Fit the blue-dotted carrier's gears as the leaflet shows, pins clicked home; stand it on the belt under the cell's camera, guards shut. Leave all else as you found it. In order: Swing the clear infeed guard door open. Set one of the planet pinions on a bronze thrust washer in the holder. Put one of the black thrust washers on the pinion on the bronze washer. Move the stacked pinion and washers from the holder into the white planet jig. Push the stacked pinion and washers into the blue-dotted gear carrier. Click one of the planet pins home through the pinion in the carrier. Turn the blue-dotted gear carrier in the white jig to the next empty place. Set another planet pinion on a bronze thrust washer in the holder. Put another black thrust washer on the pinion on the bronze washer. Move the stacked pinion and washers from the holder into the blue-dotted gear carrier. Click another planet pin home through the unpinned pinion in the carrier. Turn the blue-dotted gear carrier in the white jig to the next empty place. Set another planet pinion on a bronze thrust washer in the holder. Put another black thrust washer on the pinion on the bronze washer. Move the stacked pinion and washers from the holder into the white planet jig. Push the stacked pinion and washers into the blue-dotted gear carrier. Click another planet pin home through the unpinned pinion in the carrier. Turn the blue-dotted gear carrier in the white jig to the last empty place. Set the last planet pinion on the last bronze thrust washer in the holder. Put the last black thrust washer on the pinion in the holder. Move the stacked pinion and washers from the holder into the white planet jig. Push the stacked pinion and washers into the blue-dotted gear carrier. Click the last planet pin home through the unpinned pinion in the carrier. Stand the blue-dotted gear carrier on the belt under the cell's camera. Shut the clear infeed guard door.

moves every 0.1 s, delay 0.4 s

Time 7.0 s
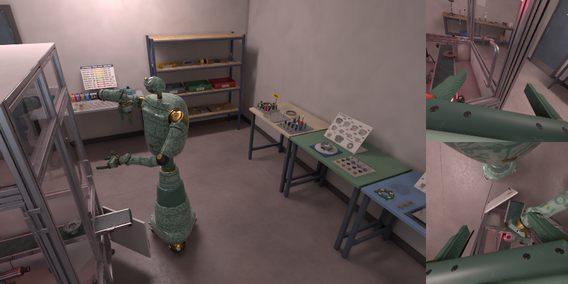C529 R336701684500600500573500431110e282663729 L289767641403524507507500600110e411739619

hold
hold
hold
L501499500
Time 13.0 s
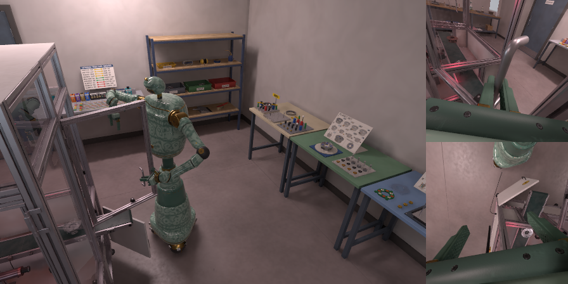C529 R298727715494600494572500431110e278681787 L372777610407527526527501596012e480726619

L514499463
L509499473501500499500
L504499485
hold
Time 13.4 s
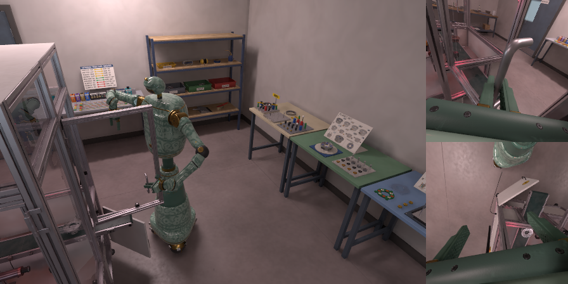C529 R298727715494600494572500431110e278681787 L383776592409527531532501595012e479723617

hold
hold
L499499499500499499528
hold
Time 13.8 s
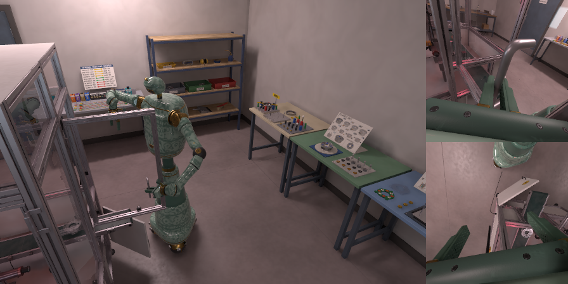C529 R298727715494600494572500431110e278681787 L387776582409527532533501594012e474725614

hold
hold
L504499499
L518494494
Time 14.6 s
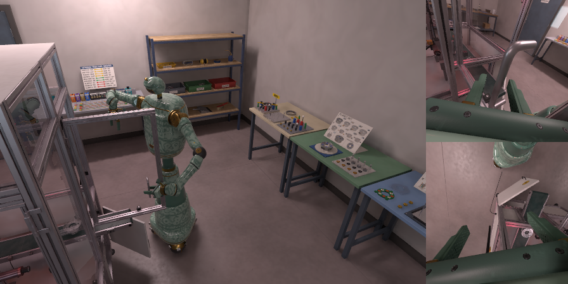C529 R298727715494600494572500431110e278681787 L387776582409528531532500595040e475724614

L541479519497498491500
L540478525497498490500
L540478527497499490500e504420501
L540478528497499490500e499428507
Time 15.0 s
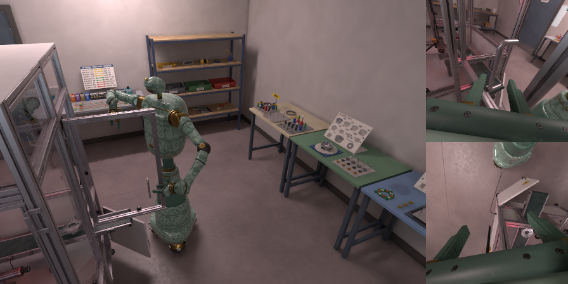C529 R298727715494600494572500431110e278681787 L404770579410530530532500595040e482716615

L540478527498498490500e500439515
L542478528498498490500e504447523
L541478528497499490500e509457531
L541477528497499490500e512462538
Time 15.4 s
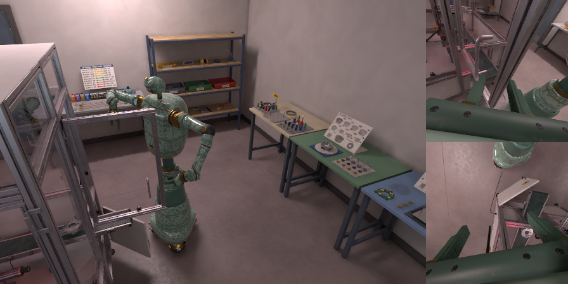C529 R298727715494600494572500431110e278680787 L421761590414545525528500596040e489684616

L538479526498499491500e512469540
L523487516499499495500e508483526
L508496506500500498500
hold
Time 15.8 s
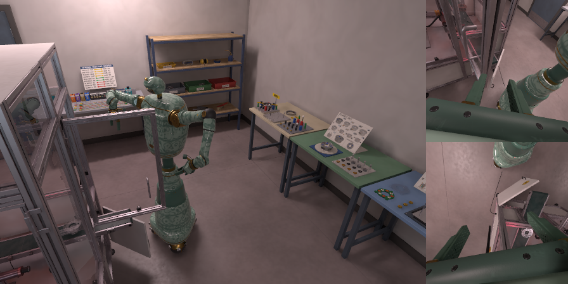C529 R298727715494600494572500431110e278680787 L439751602422559520525500597040e491660625

hold
hold
hold
hold
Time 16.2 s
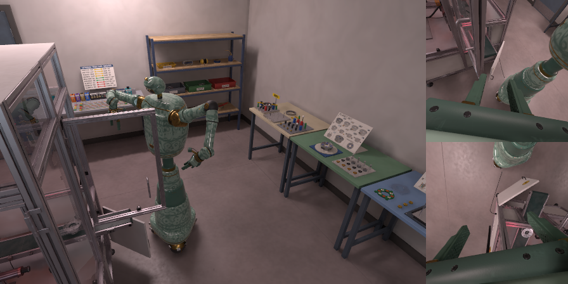C529 R298727715494600494572500431110e278681787 L447747607426565517523501597040e494651637

B499503503
B498506507
B498508510
B498511514
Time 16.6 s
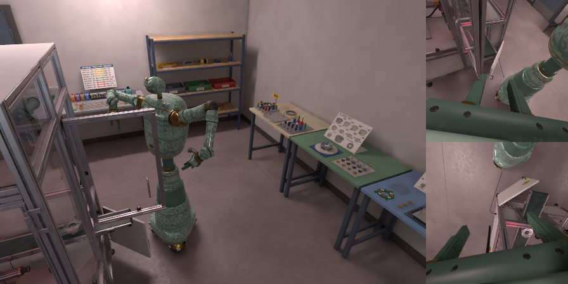C529 R298727715494600494572500431110e278681787 L447747607426565518524500597040e494651637

B497514517
B496517520
B495519524
B494522528
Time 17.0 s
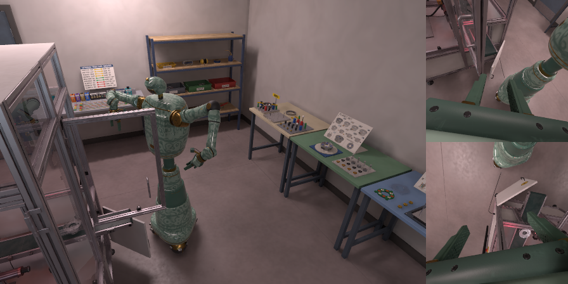C529 R301727711494600493574500433110e278681784 L452747607425564516521500598040e497651637

B494524530
B494526533
B493529536
B492532539
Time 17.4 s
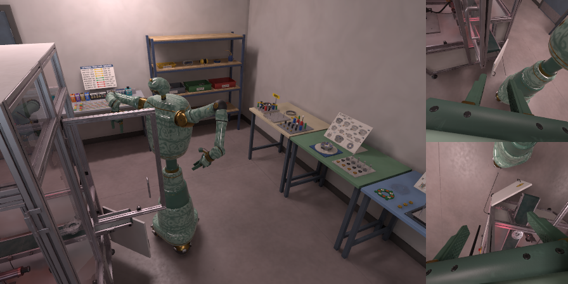C529 R308727701495600493578500438110e281681773 L466747607424565511515500599040e508651640

B491533541
R502499500 B490535544
B490537546
B490539548
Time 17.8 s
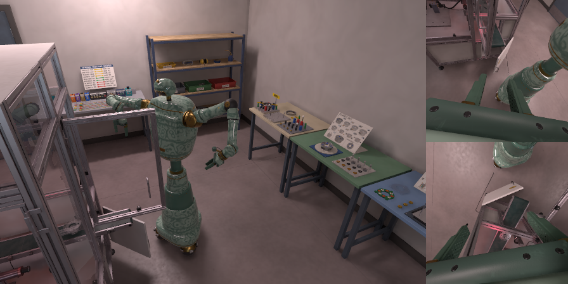C529 R321727686495600493584500446110e287681755 L488747609424565503504500600040e526651646

B489540550
B488541552
B488543553
B488543554
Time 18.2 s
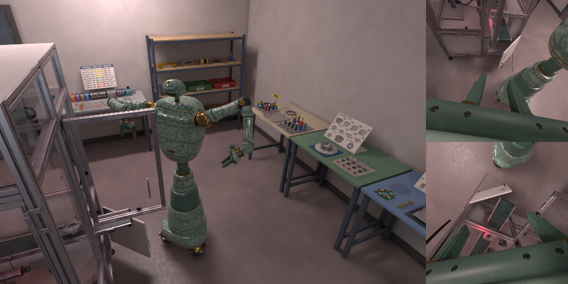C529 R341727669496600492591500458110e297681733 L517747615424565493491500600040e549651656

B488544555
B488544556
B488545557
B487546557
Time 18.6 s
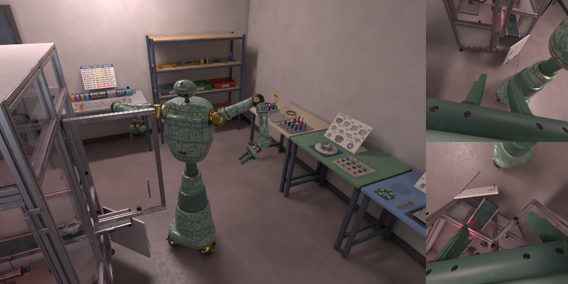C529 R364727654497600492596500471110e313681709 L545747625426564483477500597040e573651672

B487546557
B487546557
B488545556
B488545556
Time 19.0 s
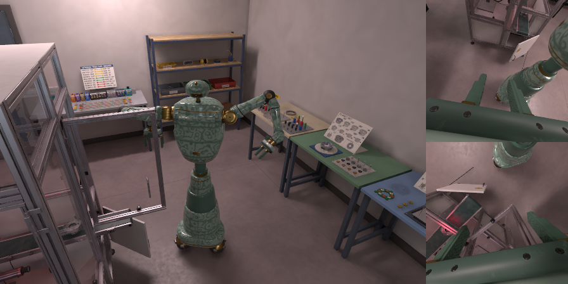C529 R397727639499600491599500489110e333681686 L580747644430565469459500591040e597651693

B488543555
B488543554
B488542553
B489541551
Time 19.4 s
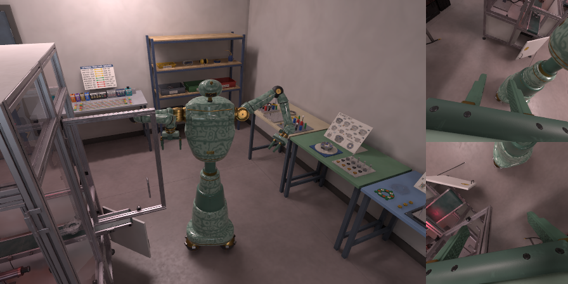C529 R425727632500600491600500504110e359681666 L606747665436564459446500584040e617651719

B489540550
B490539548
B490537546
B491535543
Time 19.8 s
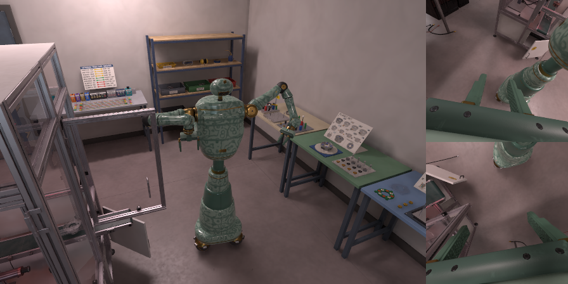C529 R460727629502600491597500522110e385681652 L632747694444564448432500573040e631651746

B491533540
B492531539
B493529537
B493527534
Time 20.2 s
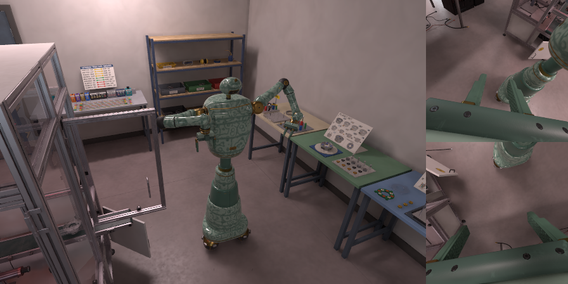C529 R488727631503600492593500536110e411681643 L649747720452564440422500563040e641651772

B494524529
B495521526
B495519523
B496516520
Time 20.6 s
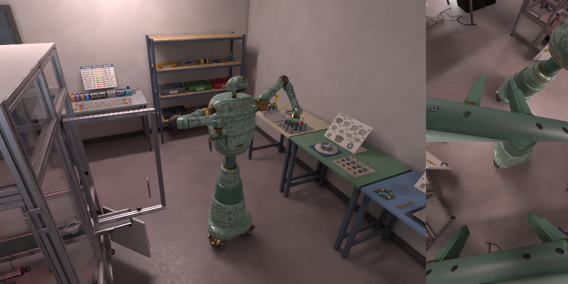C529 R510727635504600492589500546110e433681638 L659747742459564435415500553040e646651793

B497513517
B497511514
B498508510
B499505506
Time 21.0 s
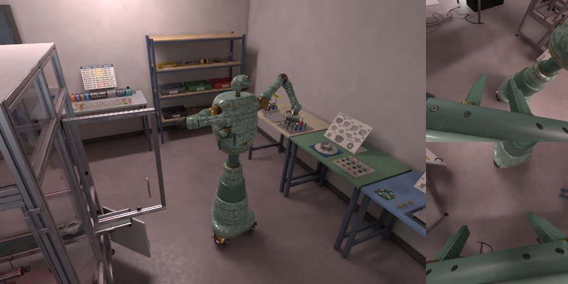C529 R524727640505600492585500553110e448681637 L665747758465564432411500547040e647651809

hold
B501501502
B503501504
B505502507
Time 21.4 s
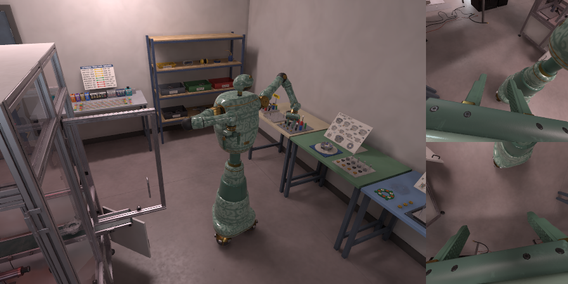C529 R531727642505600492583500556110e456681637 L667747766467564431410500543040e648651817

B507503510
B509504513
B512505516
B514507519
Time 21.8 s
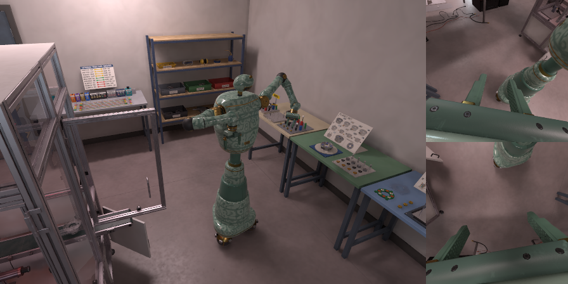C529 R532727642505600493582500557110e458681636 L667747766468564431409500542040e648651818

B515508521
B518509525
B520509528
B522510530
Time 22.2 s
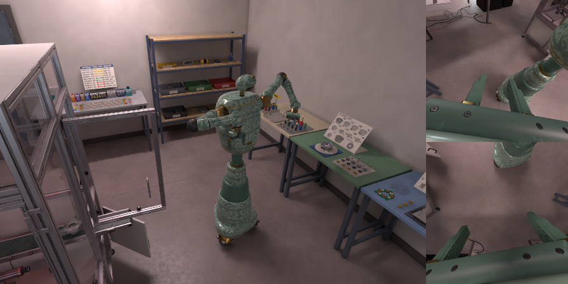C529 R541727639505600493580500561110e465681630 L670747769471564429408500538040e648651819

B523511532
B525513536
B527514538
B528514540
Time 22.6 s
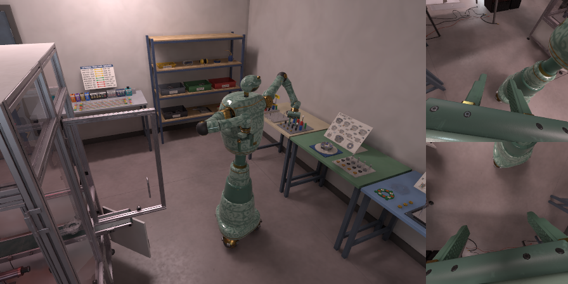C529 R557727635506600493575500567110e481681621 L675747774476564427405500531040e650651823

B529514541
B531515543
B532516545
B533517547
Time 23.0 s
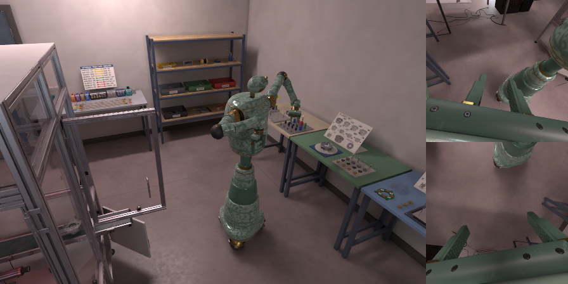C529 R579727630507600494567500574110e505681609 L682747782485564425402500520040e651651827

B535518549
B535518549
B536518551
B536518551
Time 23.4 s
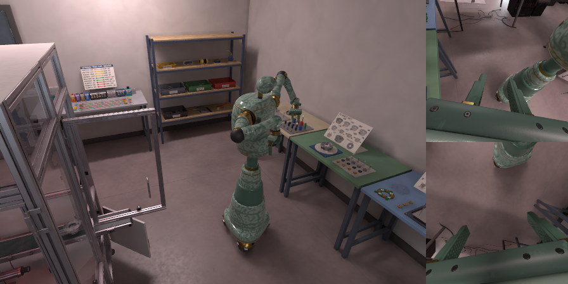C529 R606727628507600495556500583110e535681598 L688747793495565424400500507040e652651833

B537519552
B537519553
B537519553
B538519553
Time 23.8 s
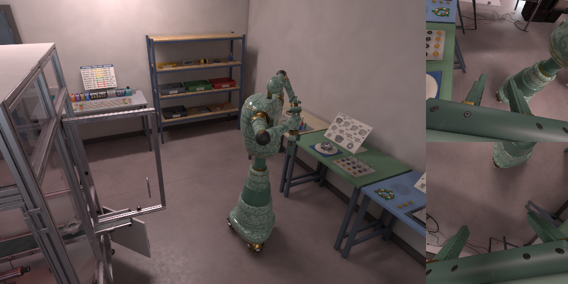C529 R638727631508600496543500590110e572681590 L695747806506564424400500492040e652651840

B538520554
B538520554
B538519553
B537519552
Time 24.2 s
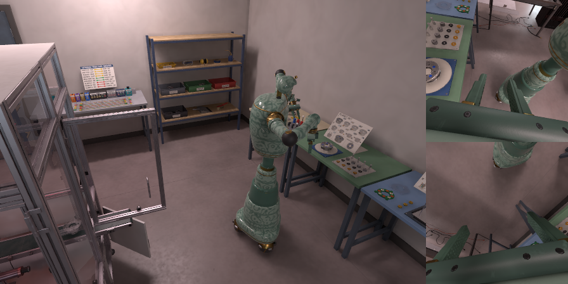C529 R671727639508600497529500596110e611681588 L698747821518564426403500476040e651651848

B537519552
B536518551
B535518550
B534518548
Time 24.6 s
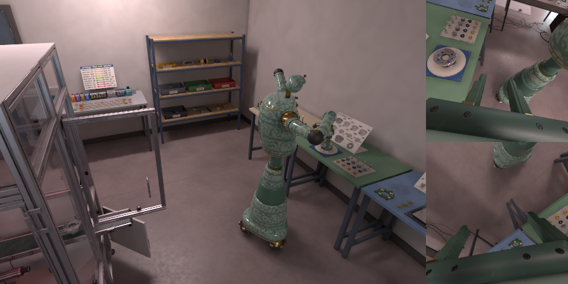C529 R702727652509600499513500599110e651681592 L700747836530564430408500461040e649651855

B533517547
B533516546
B531515544
B530515542
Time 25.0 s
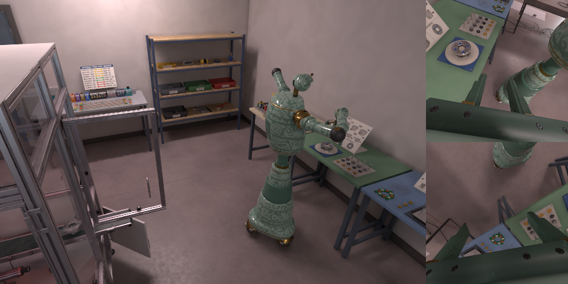C529 R729727669509600500497500600110e689681602 L699747850540565435415500448040e646651862

B528514540
B527513538
B525513535
B524512533
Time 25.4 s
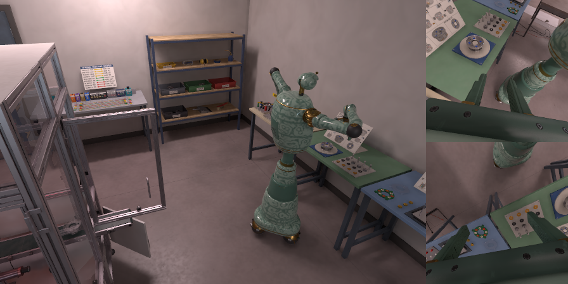C529 R751727687509600501484500599110e721681616 L697747863549564441423500436040e642651867

B522511531
B520510529
B519509526
B517507522
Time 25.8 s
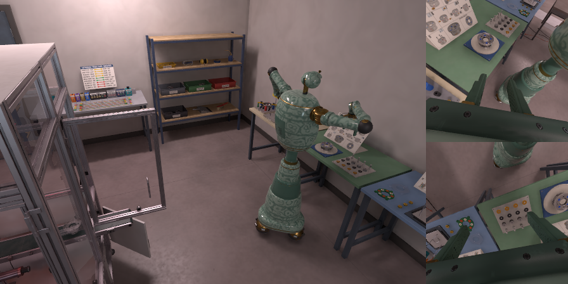C529 R767727705509600502473500596110e745681630 L693747873555564447430500428040e638651871

B514506519
B512506517
B510505515
B508504511
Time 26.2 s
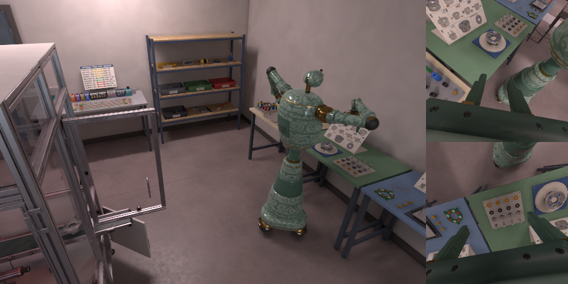C529 R777727719508600503465500594110e763681644 L690747880559564452437500423040e635651874

B505503507
B503501505
hold
hold
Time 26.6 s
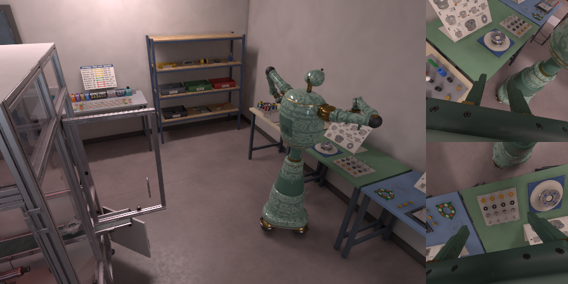C529 R783727727508600503460500592110e773681652 L688747884562564455441500420040e633651875

hold
hold
hold
R500504500e501507500 L500504500e493508498
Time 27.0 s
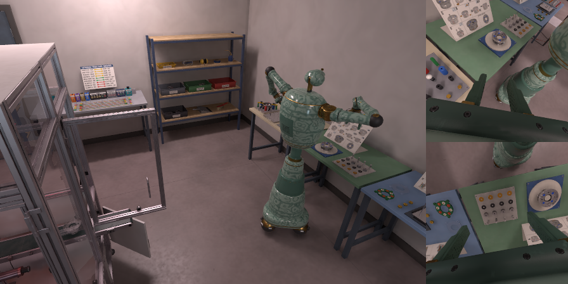C529 R784727729508600504459500591110e776681655 L687747885562564455441500419040e633651875

R500511499e502516501 L500511499e487519496
R500518499e502523501 L500517499e487526495
R500523500e503527501 L500523500e489530496
R500526500e503528501 L500526501e491532498
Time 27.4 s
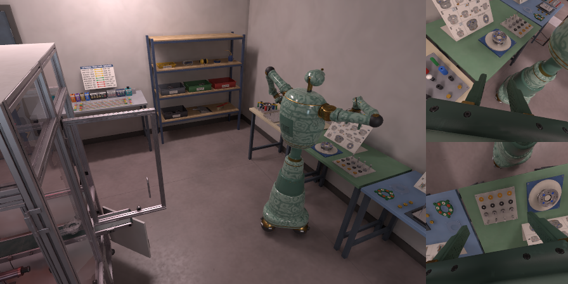C529 R784727729508600504459500591110e776681655 L687747885562565455441500419040e633651876

R501525500e503527501 L501525501e493530499
R500522500e502524501 L500521500e495525498
R499519500e502522501 L500518499e497522497
R500519500e503523501 L500519500e497523497
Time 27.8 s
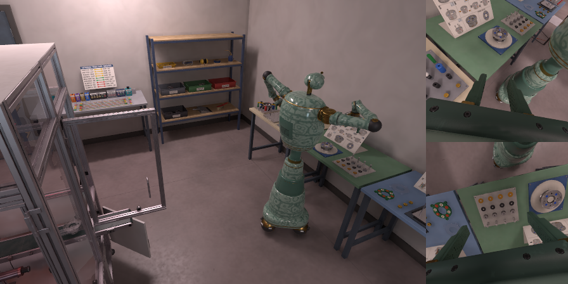C529 R784736729508600504459500591110e777690655 L687756885562564455442500419040e628662874

R500521500e503525501 L500522500e497525498
R500521500e503525501 L500521500e497525498
R500520500e503523501 L500520500e498523497
R500520499e503526501 L500520500e497524497
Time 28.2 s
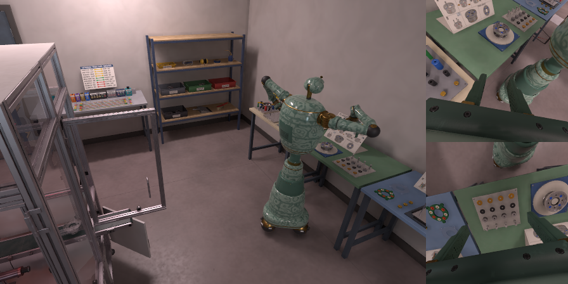C529 R784745729508600504459500591110e778701655 L687764885562564455442500419040e625673873

R501518499e505528502 L500518499e496523496
R501514500e505525503 L500513499e496520494
R500507500 L499506500e496513494
R500502500
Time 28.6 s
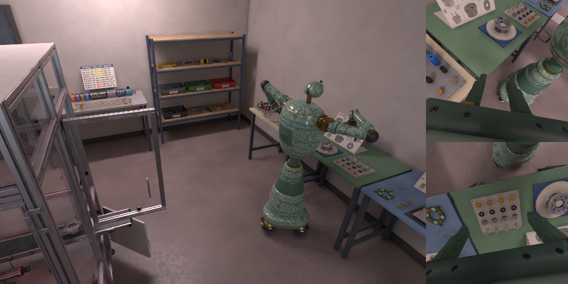C529 R784755729508600504459500591110e779711655 L687775885562565455442500419040e624684872

hold
R500500500499500501500
hold
R500501500500501500495
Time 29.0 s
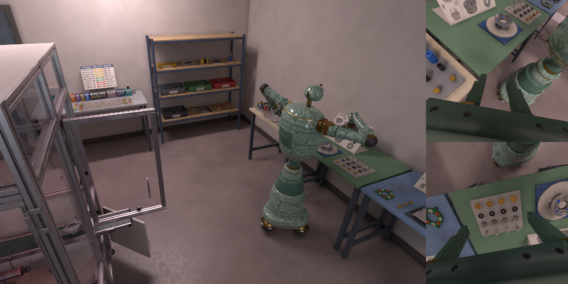C529 R785760729508600504459500591110e780721656 L687779885562565455442500419040e622692870

R504508504500506500500
R509517510500513501494
R513522514500517501500
R514522514501517500494
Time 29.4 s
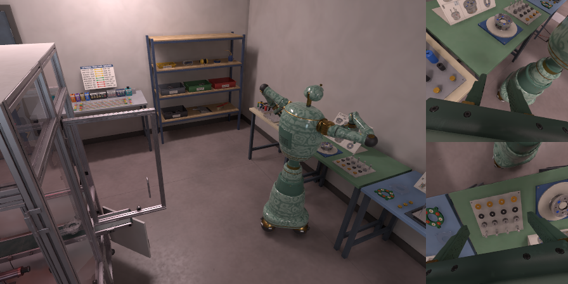C529 R785760729507600503459500591110e781721656 L687779885562565455442500419040e622692870

R513521513501517500500
R512521513501517500495
R512522514501518501500
R513523514501518501494
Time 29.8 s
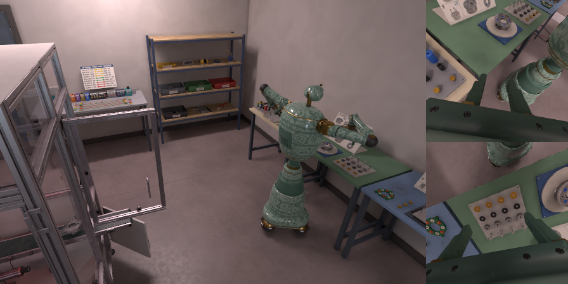C529 R789767734507600502478500598093e784724660 L687779885562565455442500419040e622692870

R513522514500518500500
R513521514500517500495
R513522514501517500500
R513522514501517500494
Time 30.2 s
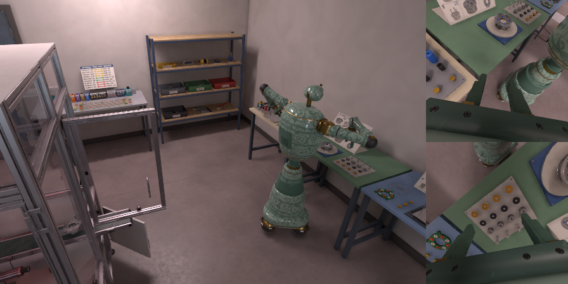C529 R793775739506600501501499600088e788729666 L687779885562565455442500419040e622692870

R512522513501517501500
R512522513501517501495
R513521514501517500500
R513521514500518500494
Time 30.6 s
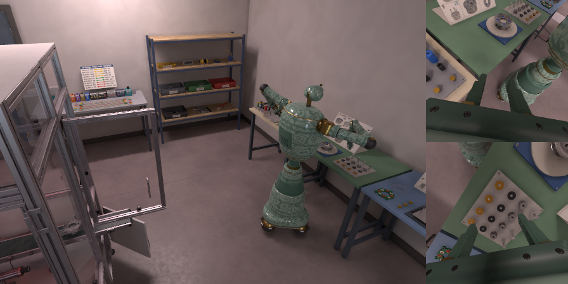C529 R800786746505600500530499595071e792735673 L687779885562565455442500419040e622692870

R513522514500517500500
R512522514501517501495
R513521514501517500500
R513521513501517500494
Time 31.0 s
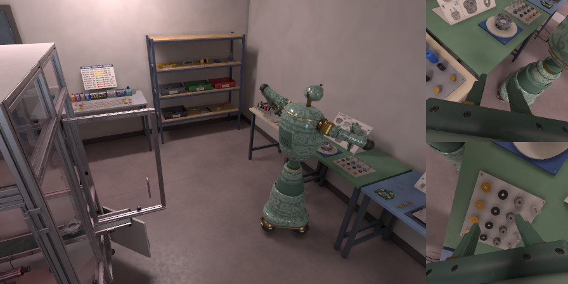C529 R805796752503600500554499584060e794742679 L687779885562565455442500419040e622692870

R512522513501517500500
R512522514501517500495e500511517
R511522513501517501500e500510517
R510522511501517501500e500509515
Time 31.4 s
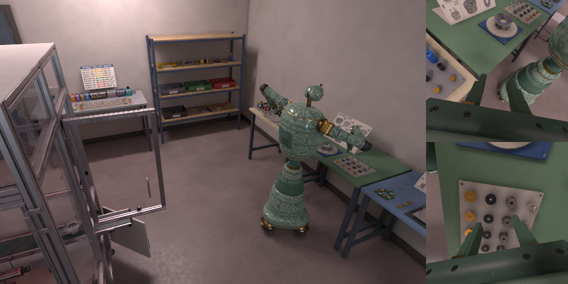C529 R810805758502600499572499570055e795748686 L687779885562565455442500419040e622692870

R508524508500511500500e500507512
R505524505500504499500e498508509
R502516502e498506504
R500506500
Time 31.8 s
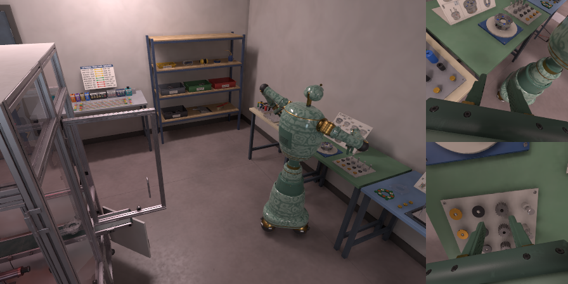C529 R816816764500600500589501546044e795753694 L687779885562565455442500419040e622692870

hold
hold
hold
R500511500
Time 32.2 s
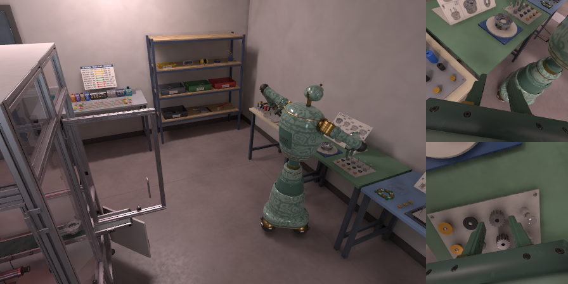C529 R817824766500600499592500539044e794757698 L687779885562565455442500419040e622692870

R501521499
R500519499
R500511499
R500505499
hold
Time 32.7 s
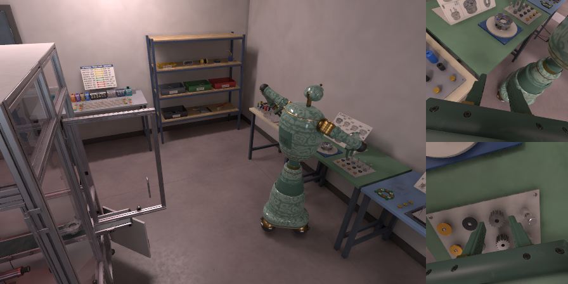C529 R817826766500600500592500540044e794757698 L687779885562565455442500419040e622692870

hold
R500500500500500500484
hold
hold
